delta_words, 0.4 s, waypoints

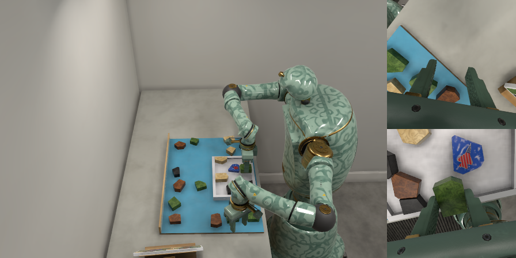R 191 1301 1360, 0 100 0, 4 0 100, 40. L 125 1274 1003, 0 100 0, -84 0 -55, 46. Base. Camera 1379, -2 62 78, 100 4 0

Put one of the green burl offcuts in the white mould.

R down 11 away 2 close 4 L right 0 B500500500
